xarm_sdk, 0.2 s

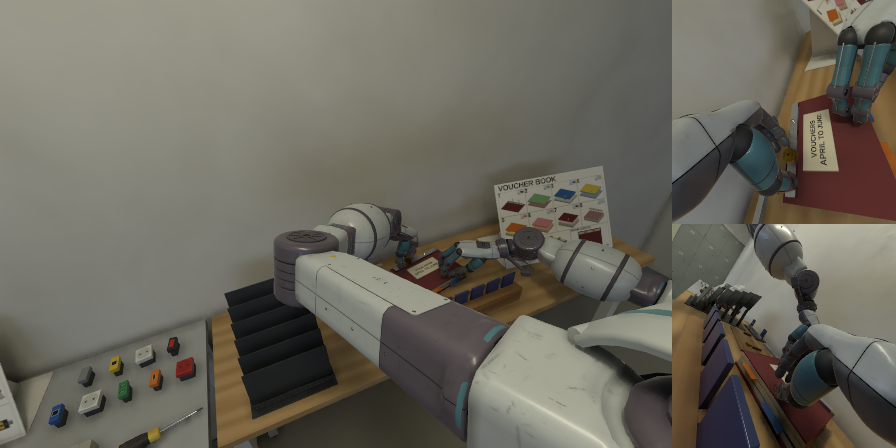R 733 -26 66, 24 53 -82, 34 74 58, 6, tips 22 45 152, 33 71 155, 9 72 154. L 838 84 68, 0 2 -100, -68 73 1, 48, tips 21 -22 154, 31 -91 155, 9 -88 154. Base. Camera 10 429 822, 83 -11 -55, -20 -97 -10
right.set_servo_cartesian([732.7, -26.0, 65.8, 144.6, 0.0, 155.5])
right.set_gripper_position(45)
right.move_thumb(21.8, 44.7, 152.2)
right.move_index(33.4, 71.4, 154.7)
right.move_middle(9.2, 71.5, 154.5)
left.set_servo_cartesian([837.9, 84.3, 68.1, 179.4, 1.0, -136.9])
left.set_gripper_position(339)
left.move_thumb(20.7, -21.6, 153.5)
left.move_index(31.2, -90.9, 155.1)
left.move_middle(8.7, -88.2, 154.2)
base.move(0.0, 0.0, 0.0)

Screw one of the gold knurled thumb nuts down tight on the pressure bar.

right.set_servo_cartesian([733.0, -24.8, 58.5, 144.5, 0.2, 155.5])
right.set_gripper_position(128)
right.move_thumb(17.6, 33.0, 154.4)
right.move_index(34.0, 70.9, 155.2)
left.set_servo_cartesian([832.0, 78.1, 80.1, 179.2, 0.1, -138.2])
left.set_gripper_position(318)
left.move_thumb(21.7, -24.6, 153.5)
left.move_index(34.8, -86.5, 154.3)
left.move_middle(8.7, -90.1, 154.6)
